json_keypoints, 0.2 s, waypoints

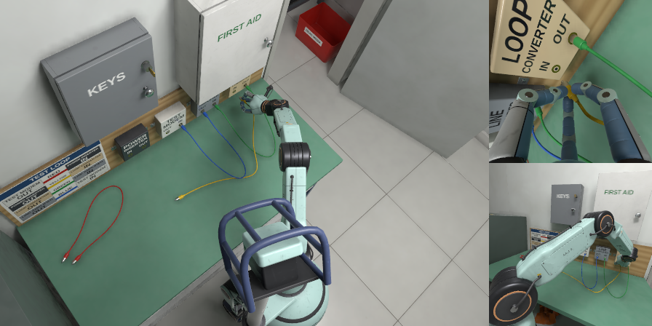R 672 -344 142, 78 6 -62, -62 -5 -78, 11, tips 0 -13 143, 13 2 146, -13 3 145. Base. Camera -69 494 1677, 28 -37 -89, -61 -78 13
{"arm": {"points": [578.1, -351.2, 216.2, 681.4, -343.1, 153.8, 662.6, -344.7, 129.8], "thumb": [0.0, -13.4, 143.2], "index": [13.2, 2.5, 145.7], "middle": [-12.6, 2.8, 145.2]}, "base": [0.0, 0.0, 0.000]}

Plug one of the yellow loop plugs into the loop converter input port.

{"arm": {"points": [588.9, -349.3, 211.6, 689.5, -342.0, 145.8, 677.0, -343.0, 129.8], "thumb": [0.0, -13.7, 143.2], "index": [1.9, 1.1, 140.9], "middle": [-1.9, 1.4, 140.7]}, "base": [-0.1, -0.2, 0.000]}
